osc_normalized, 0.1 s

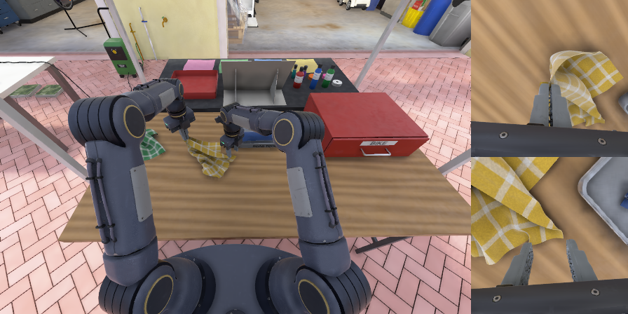R 583 13 59, -1 0 -100, 76 -65 0, 41. L 589 219 152, 0 0 -100, 71 -70 0, 2. Base. Head 0 52. Camera 50 1 693, 62 0 -78, 0 -100 0

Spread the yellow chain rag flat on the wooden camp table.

[0.003, 0.001, 0.001, 0.000, -0.006, 0.089, 0.26, 0.000, 0.000, 0.000, 0.000, 0.000, 0.000, 1.00, 0.000, 0.000, 0.000, 0.000, 0.000]
